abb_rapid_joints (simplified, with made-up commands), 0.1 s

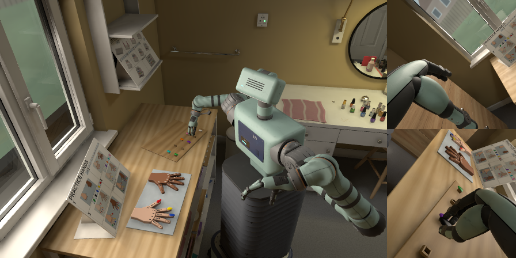R joints -52 40 45 109 125 -80 -50, 122 -529 846, 2 1 -100, 86 51 3, 11, tips 13 27 104, 18 50 106, 3 51 105. L joints -3 83 61 123 131 -89 37, 353 363 1250, 38 -18 -91, -82 38 -42, 81, tips 13 10 103, 18 -89 104, 3 -90 105. Torso joints 253. Base. Camera 783 801 1930, -37 -73 -58, -88 47 -3
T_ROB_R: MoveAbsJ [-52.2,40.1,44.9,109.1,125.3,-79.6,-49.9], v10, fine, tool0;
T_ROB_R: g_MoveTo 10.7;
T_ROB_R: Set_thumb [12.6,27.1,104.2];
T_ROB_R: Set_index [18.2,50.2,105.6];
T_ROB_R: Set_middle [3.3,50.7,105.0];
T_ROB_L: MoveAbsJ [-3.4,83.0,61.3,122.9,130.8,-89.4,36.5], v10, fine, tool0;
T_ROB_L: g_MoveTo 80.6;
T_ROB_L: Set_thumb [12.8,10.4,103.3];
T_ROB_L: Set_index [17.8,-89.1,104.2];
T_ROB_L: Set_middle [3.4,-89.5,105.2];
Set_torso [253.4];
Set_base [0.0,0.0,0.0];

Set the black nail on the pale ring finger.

T_ROB_R: MoveAbsJ [-50.8,42.0,41.7,117.2,118.9,-74.8,-41.9], v400, fine, tool0;
T_ROB_R: g_MoveTo 0.0;
T_ROB_R: Set_thumb [12.8,31.4,103.0];
T_ROB_R: Set_index [17.9,48.8,104.6];
T_ROB_R: Set_middle [3.4,49.4,104.5];
T_ROB_L: Set_thumb [12.7,10.3,103.3];
T_ROB_L: Set_index [17.8,-89.1,104.3];
